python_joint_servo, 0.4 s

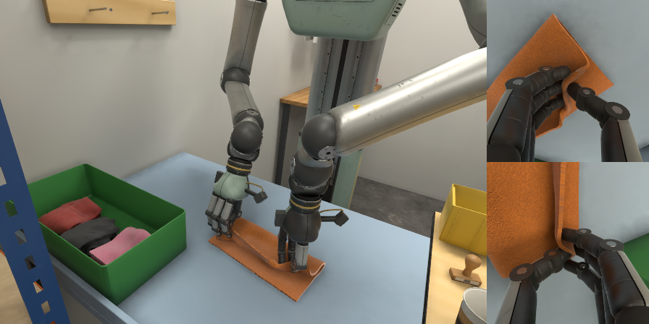R joints 1 13 -44 94 16 -71 37, 450 -71 35, 34 -2 -94, 93 -11 34, 0, tips 0 -4 142, 23 0 144, 0 12 148, -23 -1 144. L joints 58 25 -101 83 -59 -27 -1, 449 120 33, 4 0 -100, 81 58 3, 3, tips 0 8 143, 23 -7 145, 0 -12 146, -23 -10 146. Torso joints 940. Base. Camera 922 271 506, -76 -47 -44, -55 83 5
right.servo_j([0.010, 0.228, -0.771, 1.639, 0.280, -1.239, 0.639])
right.gripper.move(0.000)
right.move_thumb(0.000, -0.004, 0.142)
right.move_index(0.023, 0.000, 0.144)
right.move_middle(0.000, 0.012, 0.148)
right.move_ring(-0.023, -0.001, 0.144)
left.servo_j([1.012, 0.437, -1.771, 1.445, -1.031, -0.479, -0.016])
left.gripper.move(0.003)
left.move_thumb(0.000, 0.008, 0.143)
left.move_index(0.023, -0.007, 0.145)
left.move_middle(0.000, -0.012, 0.146)
left.move_ring(-0.023, -0.010, 0.146)
torso.move(0.940)
base.move(0.000, 0.000, 0.000)

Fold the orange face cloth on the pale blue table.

right.servo_j([0.010, 0.225, -0.770, 1.627, 0.279, -1.230, 0.639])
right.move_thumb(0.000, 0.005, 0.137)
right.move_index(0.023, 0.000, 0.143)
right.move_middle(0.000, -0.002, 0.143)
right.move_ring(-0.023, -0.002, 0.143)
left.servo_j([1.007, 0.434, -1.774, 1.437, -1.024, -0.480, -0.020])
left.gripper.move(0.000)
left.move_thumb(0.000, -0.002, 0.138)
left.move_index(0.023, -0.004, 0.143)
left.move_middle(0.000, -0.004, 0.143)
left.move_ring(-0.023, -0.003, 0.143)
